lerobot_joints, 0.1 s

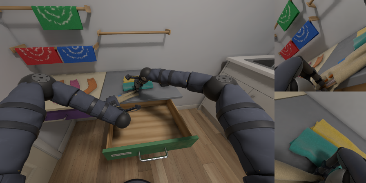R joints 96 15 -104 70 74 -51 53, 683 4 820, -2 9 -100, 97 23 0, 0, tips 14 36 125, 24 50 126, 7 49 126, -10 42 61, -22 40 55. L joints 99 20 -126 118 28 -111 137, 552 159 812, 53 31 -79, -66 -44 -61, 0, tips 15 -37 124, 16 -55 126, 6 -44 66, -10 -41 58, -21 -41 53. Torso joints 533. Base. Head 0 39. Camera 136 0 1256, 78 0 -63, 0 -100 0
{"right_j1.pos": 95.7, "right_j2.pos": 14.6, "right_j3.pos": -103.6, "right_j4.pos": 70.2, "right_j5.pos": 73.5, "right_j6.pos": -51.0, "right_j7.pos": 53.5, "right_grip.pos": 0, "right_thumb_x.pos": 14.2, "right_thumb_y.pos": 36.5, "right_thumb_z.pos": 125.3, "right_index_x.pos": 24.0, "right_index_y.pos": 49.8, "right_index_z.pos": 125.6, "right_middle_x.pos": 7.0, "right_middle_y.pos": 49.3, "right_middle_z.pos": 126.0, "right_ring_x.pos": -9.6, "right_ring_y.pos": 41.6, "right_ring_z.pos": 60.6, "right_little_x.pos": -21.8, "right_little_y.pos": 40.1, "right_little_z.pos": 54.6, "left_j1.pos": 99.3, "left_j2.pos": 20.5, "left_j3.pos": -125.9, "left_j4.pos": 117.6, "left_j5.pos": 28.2, "left_j6.pos": -111.3, "left_j7.pos": 136.8, "left_grip.pos": 0, "left_thumb_x.pos": 15.3, "left_thumb_y.pos": -37.2, "left_thumb_z.pos": 124.5, "left_index_x.pos": 16.3, "left_index_y.pos": -55.2, "left_index_z.pos": 125.7, "left_middle_x.pos": 6.3, "left_middle_y.pos": -43.7, "left_middle_z.pos": 65.6, "left_ring_x.pos": -9.6, "left_ring_y.pos": -41.1, "left_ring_z.pos": 57.7, "left_little_x.pos": -21.4, "left_little_y.pos": -40.6, "left_little_z.pos": 52.6, "t1.pos": 533.0, "forward.pos": 0.0, "left.pos": 0.0, "turn_left.pos": 0.0, "pan.pos": 0.0, "tilt.pos": 39.0}

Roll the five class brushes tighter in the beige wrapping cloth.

{"right_j1.pos": 95.6, "right_j2.pos": 14.6, "right_j3.pos": -103.6, "right_j4.pos": 70.2, "right_j5.pos": 73.5, "right_j6.pos": -51.0, "right_j7.pos": 53.4, "right_grip.pos": 0, "right_thumb_x.pos": 15.2, "right_thumb_y.pos": 44.6, "right_thumb_z.pos": 123.1, "right_index_x.pos": 22.8, "right_index_y.pos": 46.1, "right_index_z.pos": 124.7, "right_middle_x.pos": 6.4, "right_middle_y.pos": 45.5, "right_middle_z.pos": 124.0, "right_ring_x.pos": -9.6, "right_ring_y.pos": 41.6, "right_ring_z.pos": 60.7, "right_little_x.pos": -21.6, "right_little_y.pos": 40.1, "right_little_z.pos": 54.6, "left_j1.pos": 99.3, "left_j2.pos": 20.9, "left_j3.pos": -126.1, "left_j4.pos": 117.9, "left_j5.pos": 28.0, "left_j6.pos": -111.2, "left_j7.pos": 136.8, "left_grip.pos": 0, "left_thumb_x.pos": 16.2, "left_thumb_y.pos": -49.3, "left_thumb_z.pos": 120.8, "left_index_x.pos": 18.1, "left_index_y.pos": -43.5, "left_index_z.pos": 121.2, "left_middle_x.pos": 6.2, "left_middle_y.pos": -43.7, "left_middle_z.pos": 63.8, "left_ring_x.pos": -10.6, "left_ring_y.pos": -42.1, "left_ring_z.pos": 55.9, "left_little_x.pos": -21.2, "left_little_y.pos": -41.1, "left_little_z.pos": 51.5, "t1.pos": 533.0, "forward.pos": -0.1, "left.pos": 0.0, "turn_left.pos": 0.0, "pan.pos": -0.1, "tilt.pos": 39.0}
